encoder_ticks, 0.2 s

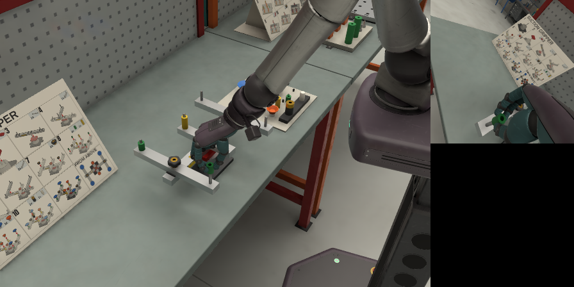R joints -56 41 -30 122 -31 -19 49, 451 226 166, 0 0 -100, 92 39 0, 9, tips 14 35 124, 24 59 125, 6 59 125, -10 43 56, -22 42 51. Torso joints 864. Base. Camera 165 952 909, 27 -71 -65, -94 -35 0
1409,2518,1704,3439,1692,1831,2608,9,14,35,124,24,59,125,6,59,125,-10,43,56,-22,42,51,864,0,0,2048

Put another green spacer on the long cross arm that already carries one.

1408,2521,1702,3440,1694,1827,2607,0,15,45,121,23,54,123,6,55,123,-10,43,56,-22,42,51,864,0,0,2048
